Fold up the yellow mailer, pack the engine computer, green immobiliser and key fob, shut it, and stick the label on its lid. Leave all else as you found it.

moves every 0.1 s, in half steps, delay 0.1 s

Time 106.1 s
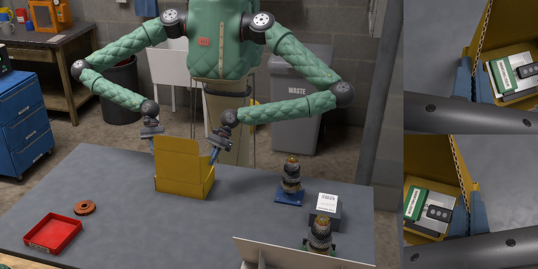C531 R432761644508575435401499486003e334700761 L495761624455575452429501570003e643703668

R520504509490536502500e537552470 L488506518490466506500
R520504509488536501500e538552471 L489506517489466508500
R519504508487534500500 L488506518489466508500
R519508508484530500500 L491508518486470509500
R517510511478524502500 L492512519483474511500
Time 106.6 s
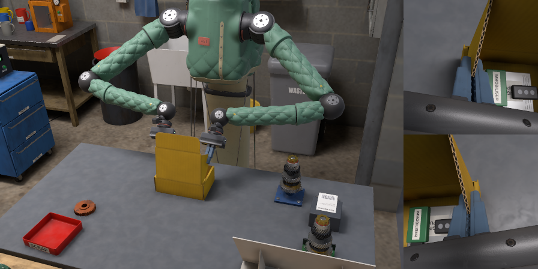C531 R438763646482567428403499523003e343714755 L491763629471567431408502540003e633717669

R513516518472514505500 L499516522475484514500
R510520524468506510500e517540516 L505522525468494512500e499540527
R507524524464500512500e513536518 L507526524464500512500e505534528
R507526520464500512500e515536519 L507526520463500510500e503534529
R506528519464500512500e519538519 L507528517463500510500e499538531
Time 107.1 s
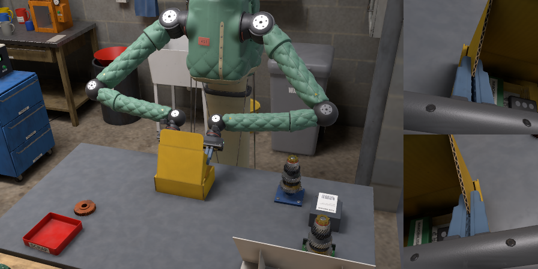C531 R441768650470545416406501534003e348725757 L491768634474545414404498528002e630729676

R505530516466500513500e521538516 L505530516465500511500e496536529
R505532516464500512500e523538512 L504532514464500512500e490538527
R504528514468502510500 L502528513467498512500e488534523
R502518508481500506500 L502516508478500507500
R502506505495500502500
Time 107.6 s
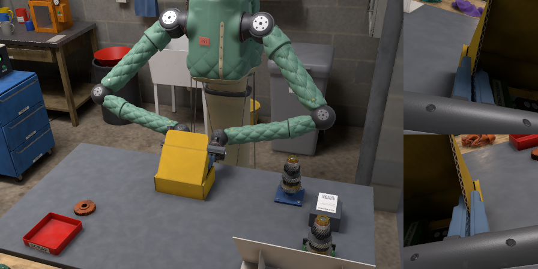C531 R442775654467515407406502534003e353735762 L492775637471515405404498529002e630739684

L501498503
hold
R501500503502500501540
R501500503502500501540
R501500503501500498540
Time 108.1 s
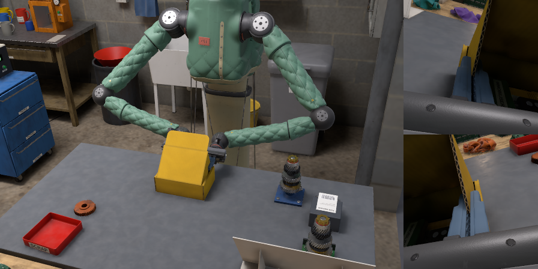C531 R442776654467508406406502534004e354736762 L493777638470508405404498529002e630739684

R499496502501500498529
R499496502
hold
hold
hold
R502496508
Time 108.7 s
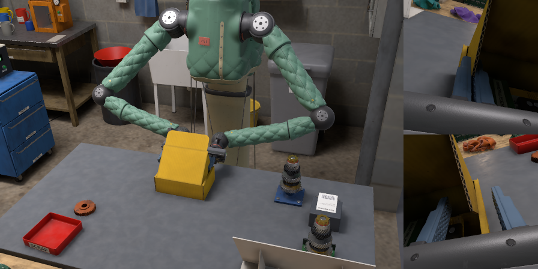C531 R442777654467509406406502534054e354736762 L493777638471508405404498529002e630739684

R512494541503496504500
R520490572510492507500e482494525
R512480575516488513500e467472523
R497470555521482516500
R485464533524480519500
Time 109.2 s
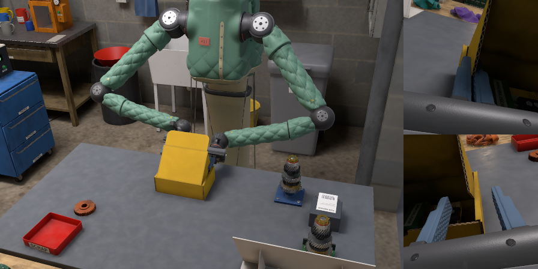C531 R445775666471514405404495529054e350734767 L493777638471508405404498529002e630739684

R480464521525480520500
R478462515525480520500
R476462515526480519500e452422508
R476460515526478519500e456416506
R480460512525478520500e460420506
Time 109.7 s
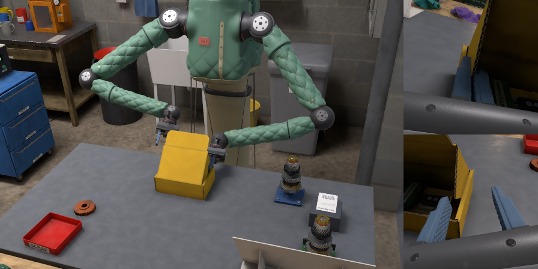C531 R440766672485531406404474507054e337716772 L493777638471508405404498529002e630739684

R484460509524480519500e468426501
R486456504524480519500
R490454497526480519500
R493450492526480519500
R498448487525480520500
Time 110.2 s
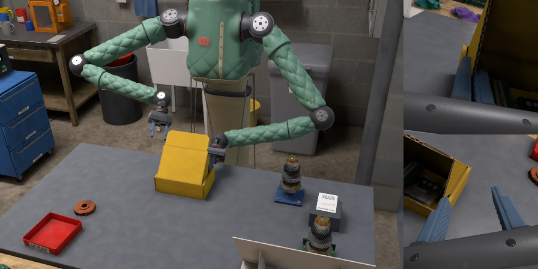C531 R435754673495552415412457478054e328696772 L493777638471508405404498529002e630739684

R499446486525480520500e490422463
R500446484526480519500e495418459
R502444483526480519500e498420458
R505448482525480520500e505428453
R508452481525478520500e510428448
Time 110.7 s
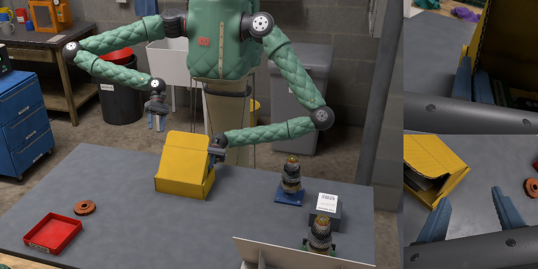C531 R434740668499570429427451452054e326676765 L493777638471508405404498529002e630739684

R515460481526480519500
R526466477526480519500
R543476475525480520500
R555490473525480520500
R568498471525478520500e565462383
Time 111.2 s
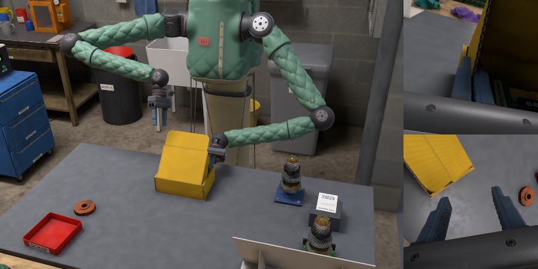C531 R441732662497584446448453429054e331660748 L493777638471508405404498529002e630739684

R572504468525480520500e574466383 Le496498495
R575510470525480520500e582474385 Le494498494
R574520472525482518500e585488393
R554542479515488510500e566514424
R537564490506494506500e544540451 L499498502
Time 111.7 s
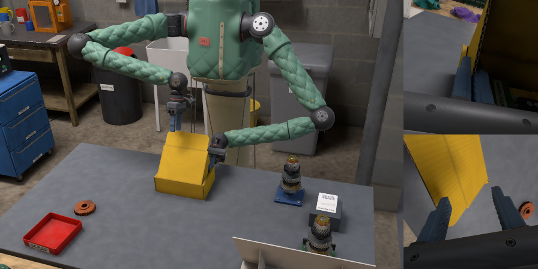C531 R458735654490593464468463413054e350651719 L493777638471508405404498529002e630739684

R519562508496498503500e525542475
R508550523493500501500
R505542521490500502500
R503550515492500502500
R499550502
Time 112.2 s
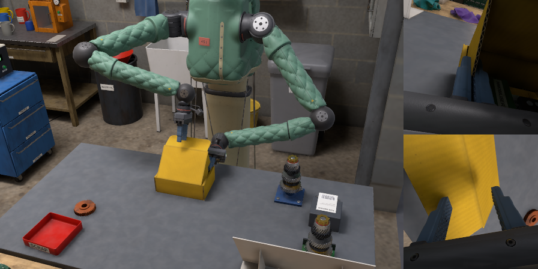C531 R464751655487592462472460413054e357659712 L493777638471507405404498529002e630739684

R495548493503500499500
R492544482509500496500
R488538475514500494500
R485530469512500495500e507510495
R483522464506502497500
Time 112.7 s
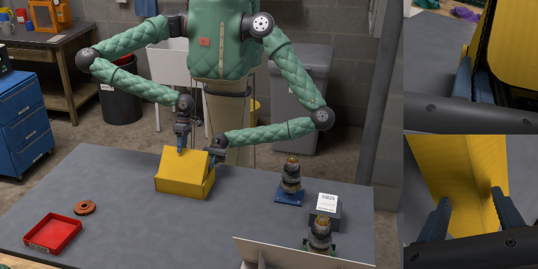C531 R463761652489594467471465411054e358666711 L493777638471508405404498529002e630739684

R482508461489502503500
R485498465476500507500
R493496487487500502500
R501500512509500496500
R506500526520500493500
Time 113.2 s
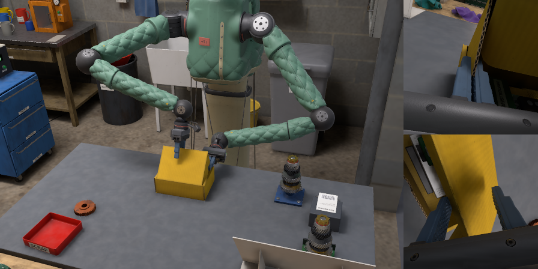C531 R460764645488592464471462412055e359667710 L493777637471509405404498529002e630739684

R505498528520500493500
R503496520514500494500e500498500
Re501496498
R498496504500502500497
hold
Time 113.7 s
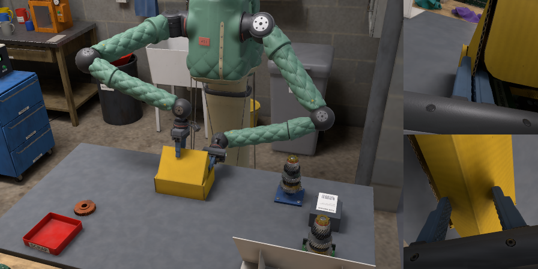C531 R462764649492597476470475408055e359666711 L493777637471508405404499529002e630739684

R499498502500500500496
hold
R498498504498500499503
hold
hold
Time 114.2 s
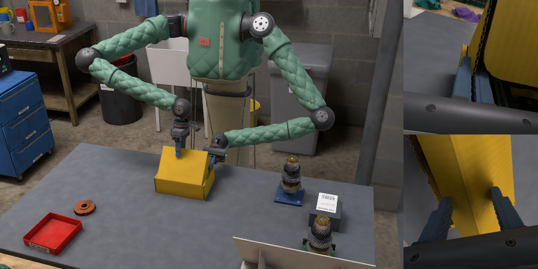C531 R462764649492597475470474408052e359666711 L493777638471508405404499529002e630739684

hold
L500498504502500501514
hold
hold
hold
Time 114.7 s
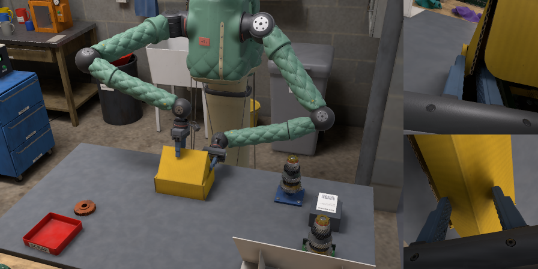C531 R462764649492597475470474408055e358666711 L493777638471509405404498529016e630739684

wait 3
L507492529
L525484568
R501508507491500504500 L549464574e544488524
R503520515477500508500 L569438544e564456512
R505532521468500512500 L579420513e575434504
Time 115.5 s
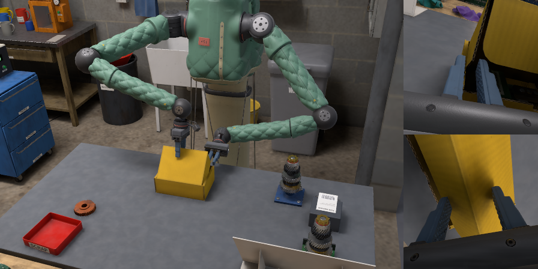C531 R462764649491596474470472409055e359667711 L498774648471509405404498529016e635739688

R506534519467500512497 L580418500e579428506
R505536516465500511496 L558438497e557444503
R503536515465500511509 L525470500
R502528513473500508500 L502492501
hold
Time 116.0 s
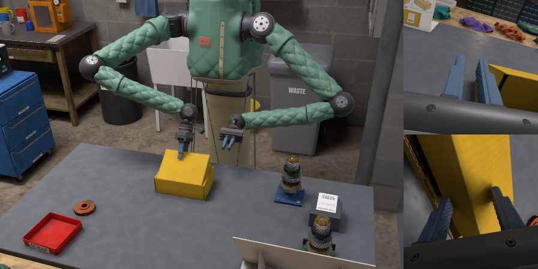C531 R463773653482582446474443422052e361677710 L514758649471509405404498529016e652725690

R500502504
L500498504
hold
hold
hold
